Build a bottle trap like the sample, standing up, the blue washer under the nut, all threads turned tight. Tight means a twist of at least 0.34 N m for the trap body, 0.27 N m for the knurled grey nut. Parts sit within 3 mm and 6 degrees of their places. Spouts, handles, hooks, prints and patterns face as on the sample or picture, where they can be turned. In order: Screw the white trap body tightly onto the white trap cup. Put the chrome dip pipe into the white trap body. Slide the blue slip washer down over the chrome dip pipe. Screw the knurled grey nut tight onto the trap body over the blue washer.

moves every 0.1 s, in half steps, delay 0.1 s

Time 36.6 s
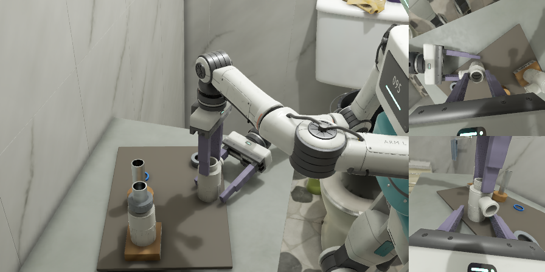C535 R502707477433531432429500570077e613706554 L500688475499600500474500404052e544628414

R558468561500502500475 L500496500502390501500
R535458561503504497500 L500496500502390499500
R504452561506506493500 L500494500501390498500
R472458565506508493500 L500496500500390500500
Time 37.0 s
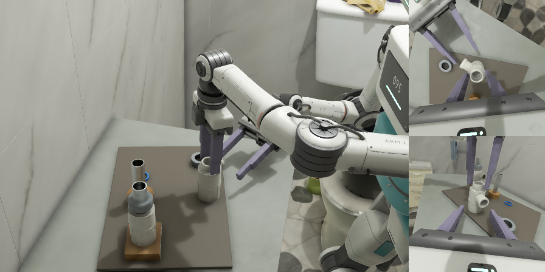C535 R510698491432534435431500572073e619702564 L500687475499600500554501416052e544627414

R451470563506508493500 L500498500500392500500
R436476551507508491500 L500496500502392501500
R427474532505508491500 L499494502504398499525
R426470505507508491500 L499488504515432500500e500512469
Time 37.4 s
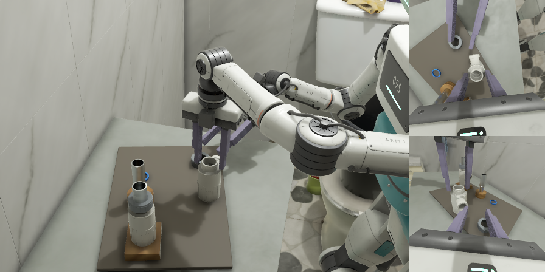C535 R499692501431540440435501576052e610699567 L500686475499600500596501472052e544627414

R429466478507508491500 L499482504527468501500
R434466459506510493500 L500476500532486503500
R441466449506510493500 L504476495534490505500
R447466442507508491500 L508494488534490505500
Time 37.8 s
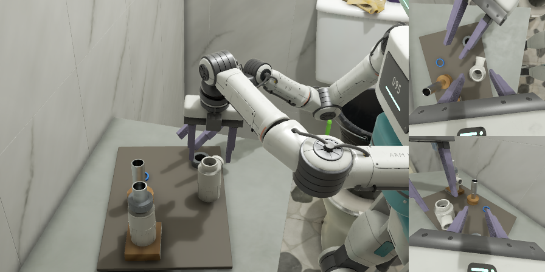C535 R482684494430548447440502580052e585694557 L500681475495597523600506499077e545631399

R450468441507508491500 L510514480534490505500
R448470440506508493500 L510528478532488503500
R448472440506508493500e438458431 L512534478532488503500
R450476441506508493500 L512538480532490505500
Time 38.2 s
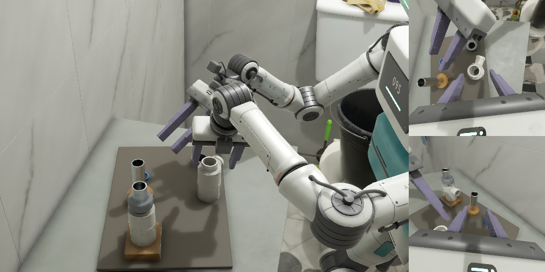C535 R470678481430555454445501584052e569686544 L502686471488588545599508510077e551642379

R451484443506508493500e447448450 L510540480532490505500
R460498458507510491500e455448473 L507538481534490503500
R470508473506508493500e468458487 L507538483534490505500
R485508488503504497500e485478496 L506538487532490505500
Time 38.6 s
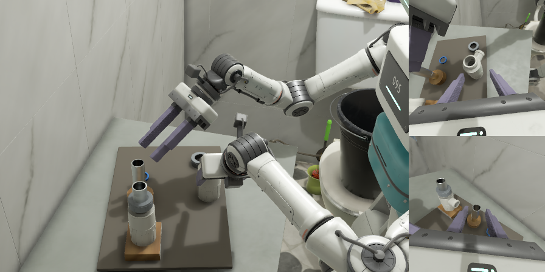C535 R462676471431561461451500587052e559675536 L504695467480574565598508520077e563654364

L505538489532490505500
L502534492532488505500
L501530496532488505500
L497522503534490505500
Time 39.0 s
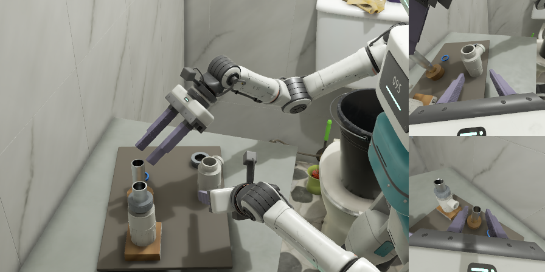C535 R461677471431561461451500587052e559674536 L505702465472555579595506530077e575664357

L496518507534490505500
L493510511532488505500
L492504512530488504500
L493500509518494503500
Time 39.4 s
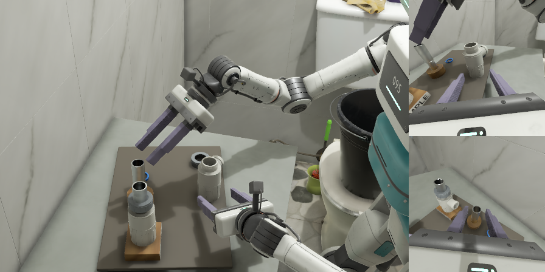C535 R461677471431561461451500587052e559674536 L504705467463534587592501539077e583674358

R498500499 L497500503506498502500
hold
hold
R489516493e497494503 L493508519
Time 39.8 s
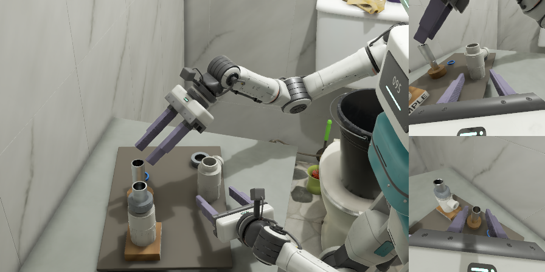C535 R461677471431561461451500587052e559674536 L503705467462531587592500540077e584676358

R480532488e494490507 L486514536
R478538490e498496501 L485514541
R484534491 L486512536
R490526491 L488510528
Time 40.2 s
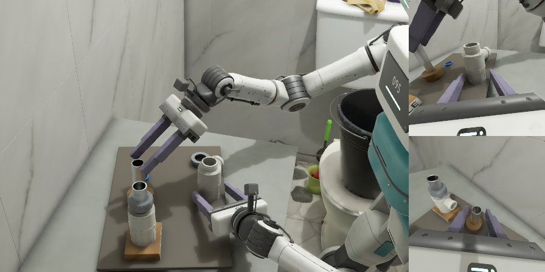C535 R457683469431561461451500587052e558673536 L500707474462531587592500539077e580678363

R493520496500500500470 L491508518500500500460
R496510499 L495504511500500500460
R498502499 L499502504500500500460
L499500502
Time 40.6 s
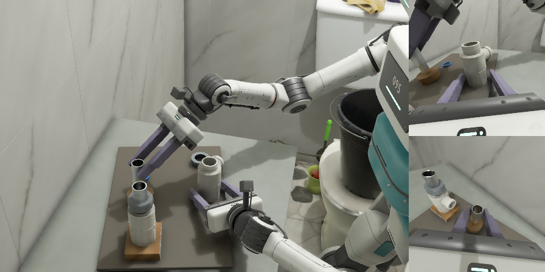C535 R456687468431562461451500587030e558673535 L499709478463531587592500539077e578679367

hold
L500500500501500498460
L500500500501500498490
R500500500500500500490 L500500500500500500490
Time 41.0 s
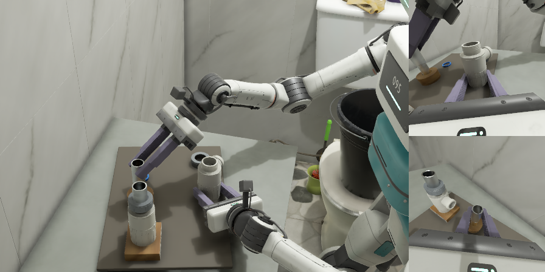C535 R456687468431562461451500587030e558673535 L499709478463531587592500539053e578680367

L500500500500500500490
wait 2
R500472500
R500444500
R508424500501500498500
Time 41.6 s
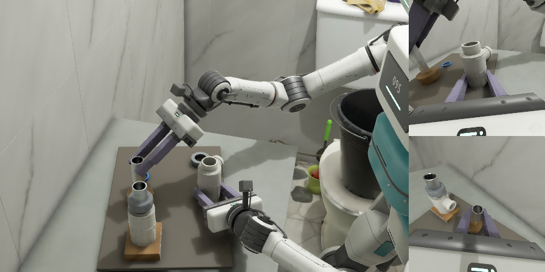C535 R455683468431562461451500587030e558672535 L499709478463531587592500539053e578680367

R518418501503498497500
R538422504504498495500
R556432507504498495500
R572448509503498497500
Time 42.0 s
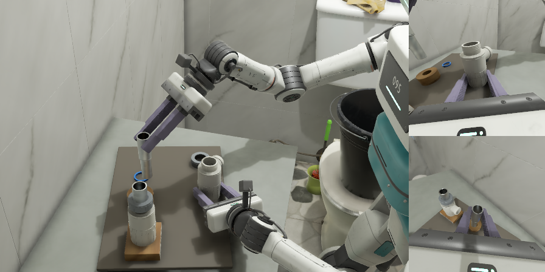C535 R462666468434564462450500587030e553665536 L499709478463531588592500539053e578680367

R582462510504498495500e504506516
R587476509502498494500e508512517
R587484509502498494500e505500535
R582496510504496495500e503492542
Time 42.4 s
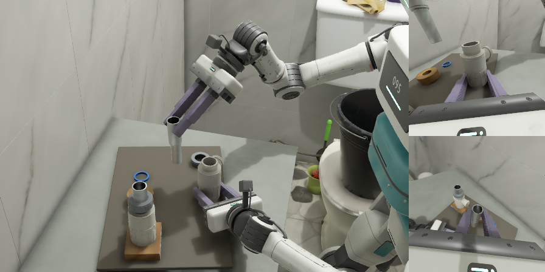C535 R482658471436567462449500586030e554665542 L499709478463531588592500539053e578679367

R572504509504496493500e503488542
R557510505502498492500e502492530
R540512505502498494500
R520510503503498497500
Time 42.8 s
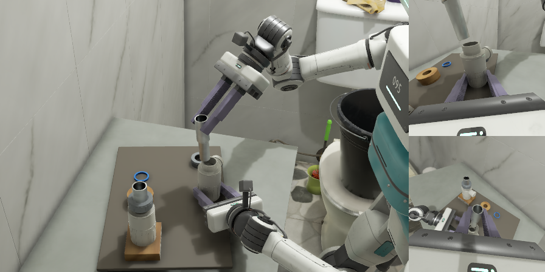C535 R494659472439570462447500585030e555663548 L499709478463531587592500539053e578680367

hold
hold
R501516498
R501530498499500498500
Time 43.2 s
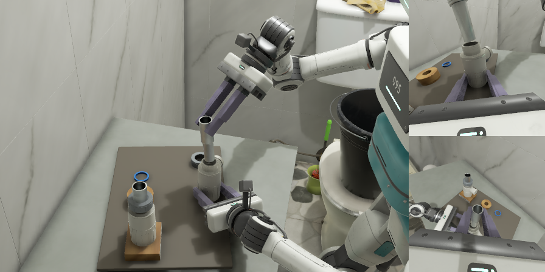C535 R496661472440571463447499585030e555664549 L499709478463531587592500539053e578680367

R500530500
R499522502500500500500
R500514500499500502500
R500508500497500503500
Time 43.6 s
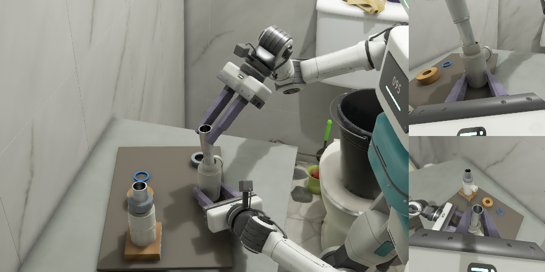C535 R496666472441571462447500585030e557668550 L499709478463531587592500539053e578680367

R505506504495500509500
R509506507492500514500
R507504504
hold
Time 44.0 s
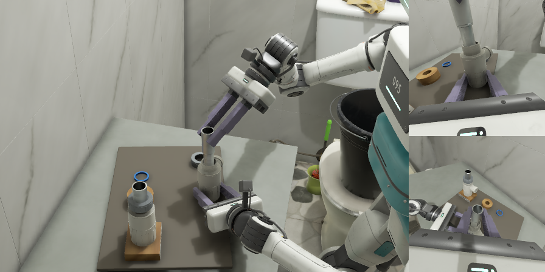C535 R497668473436565460447500585030e561672554 L499709478463531587592500539053e578680367

hold
hold
R504514501496500507500
R505528504492500512500
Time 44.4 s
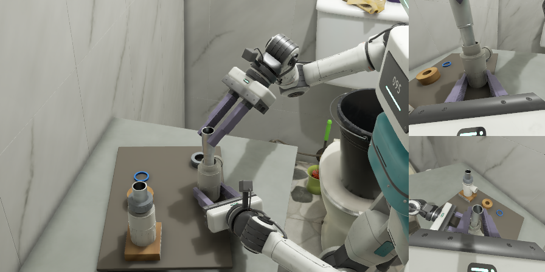C535 R497669473435564459447500585030e562673555 L499709478463531588592499539053e578680367

R505532504493500511500
R502528501496500505500
R500524500
R500520500
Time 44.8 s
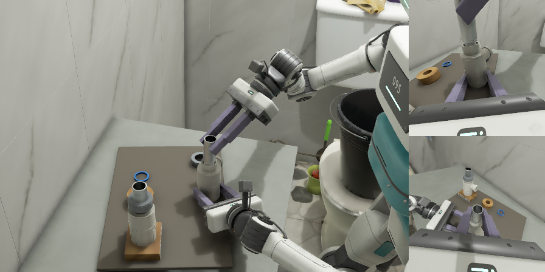C535 R498675474432559457447500585030e568678558 L498709478463531587592499539053e578680367

R500520500501500498500
R500524500502500494500
R498518499
R500510500503500497528
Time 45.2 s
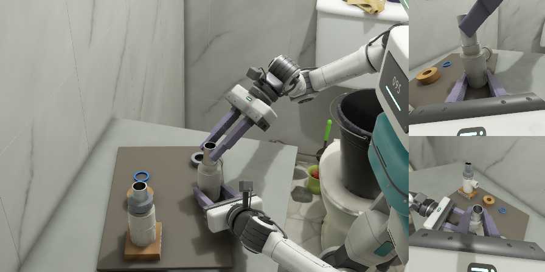C535 R498680474433562458447501585030e569680559 L499709478463531587592500539053e578680367

R500506500
hold
hold
R500502500
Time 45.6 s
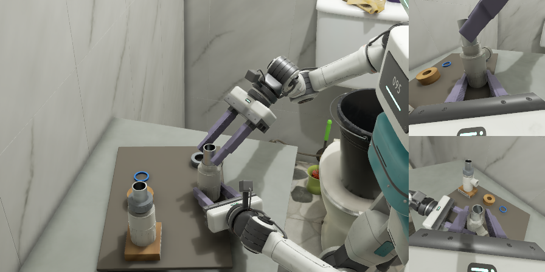C535 R498680474434563458447500585058e569680558 L499709478463531587592500539053e578680367

hold
hold
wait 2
R513482512
R526462526
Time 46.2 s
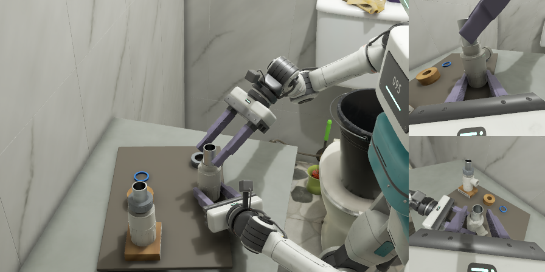C535 R498680474434563459447500585058e569680558 L499709478463531587592500539053e578680367

R519442543500502500500
R500436552
R463460552500502500500
R429496547
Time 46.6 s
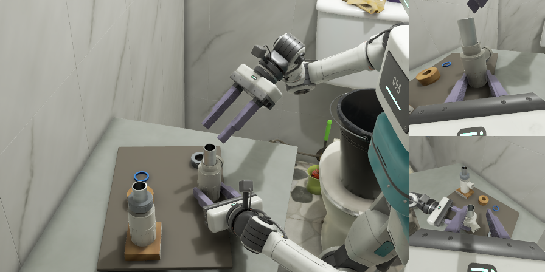C535 R498668485433562459448500585058e568674565 L499709478463531587592500539053e578680367

R416532533500502500500e508506502
R416556520
R418572511499502502500
R419576507
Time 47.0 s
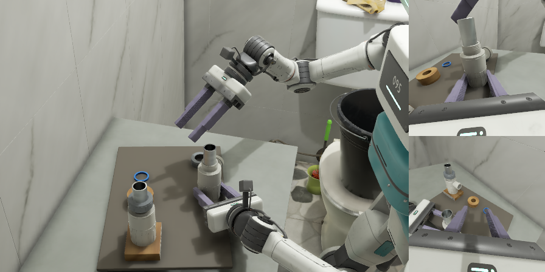C535 R482676490433563460449500586058e568675565 L499709478463531587592500539053e578679367

R422578506499502502500
R424578506
R431576504499502502500
R439568502499504502500
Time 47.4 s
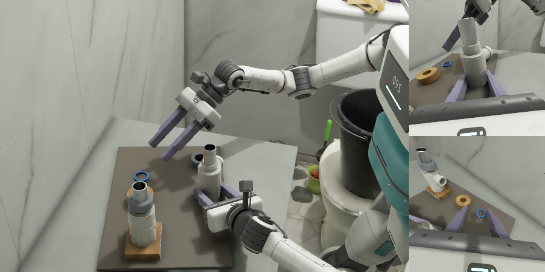C535 R463695492432562460450501586058e567678559 L499709478463531587592500539053e578679367

R456556500
R472542496
R486524496
R497508497
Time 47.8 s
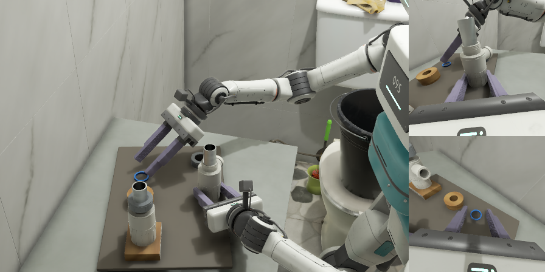C535 R456704492432562461451500587058e566678555 L499709478463531587592500539053e578679367

hold
hold
R495520496
R489536495
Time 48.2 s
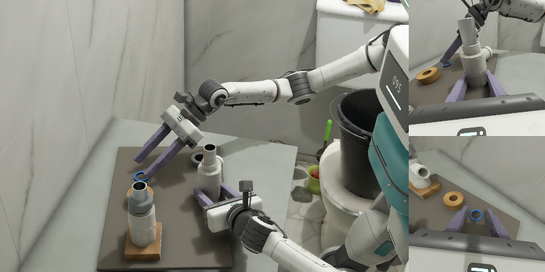C535 R456704492431561461451500587058e566678554 L499709478463531587592500539053e578679367

R493528496
R499512498500500500473
R498504499
hold
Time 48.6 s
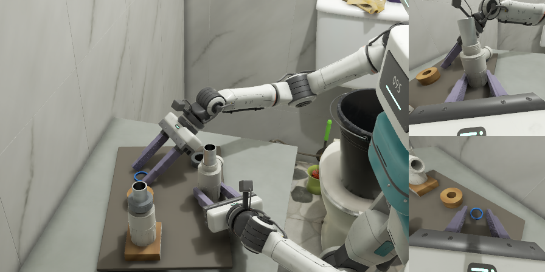C535 R454710491431562461451500587058e566679552 L499709478463531587592500539053e578679367

hold
hold
hold
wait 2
R500476500503500497490
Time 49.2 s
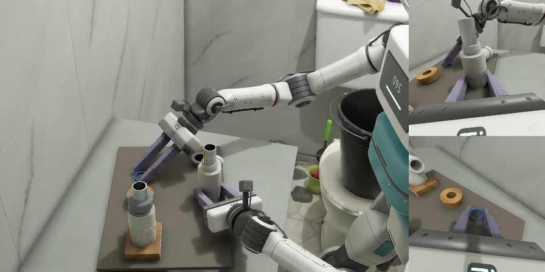C535 R454710491432562461451500587038e566679552 L499709478463531587592500539053e578679367

R502448501504500493500
R504426499505498491500
R509416498505498489500
R519410493507498489500
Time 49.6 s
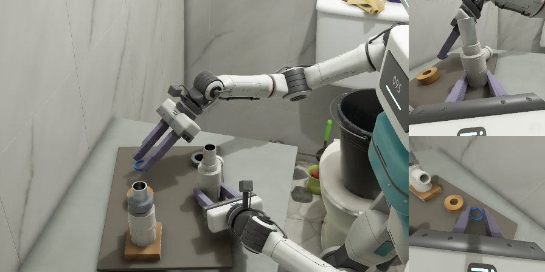C535 R455695491436567463450500587037e561672552 L499709478463531587592500539053e578679367

R531412486507498491500
R547422480505498491500
R558430477505498491500e485476494
R570444472505498489500
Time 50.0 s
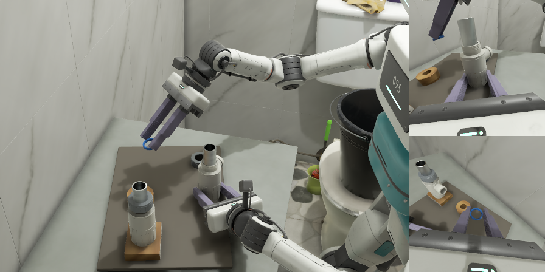C535 R465677487441573465449500586037e556664552 L499709478463531587592500539053e578679367

R580458466505498489500
R585466461505498491500
R587476462505498489500
R580486464505498489500
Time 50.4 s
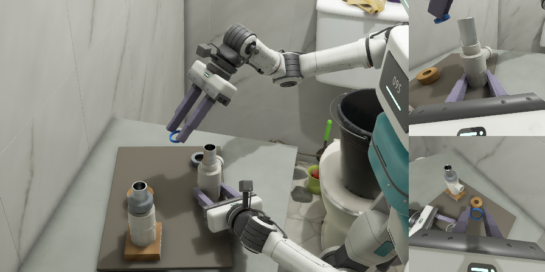C535 R484669479446578468448500586037e554661550 L499709478463531587592500539053e578680367

R571494468505498489500
R557506474507498489500
R540512482505498491500e494486498
R521508491502498494500e496486507
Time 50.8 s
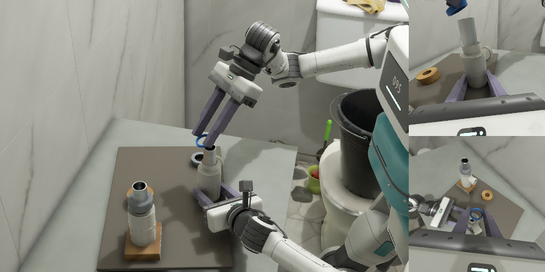C535 R496669474452583471447500585037e553659548 L499709478463531588592500539053e578680367

hold
hold
hold
R499508498501500498500
